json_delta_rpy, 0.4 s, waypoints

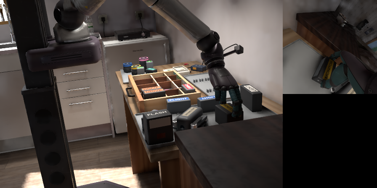R 516 -366 827, 0 0 -100, -1 -100 0, 84, tips 15 -1 125, 23 98 125, 7 97 125, -10 40 63, -21 39 57. Base. Camera 68 -1181 1195, 19 93 -31, 97 -23 -10

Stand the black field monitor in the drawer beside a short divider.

{"arm": {"position": {"x": -2.2, "y": 10.2, "z": 30.3}, "rotation": {"roll": 0.1, "pitch": 0.1, "yaw": 1.5}, "grip": 0.72, "thumb": {"thumb_x": 0.1, "thumb_y": 15.2, "thumb_z": 0.9}, "index": {"index_x": 0.0, "index_y": -9.0, "index_z": 1.0}, "middle": {"middle_x": 0.0, "middle_y": -9.0, "middle_z": 0.0}, "ring": {"ring_x": 0.0, "ring_y": 0.0, "ring_z": -4.5}, "little": {"little_x": 0.5, "little_y": 0.0, "little_z": -2.5}}, "base": {"forward": 0.0, "left": 0.1, "turn_left": 0.0}}
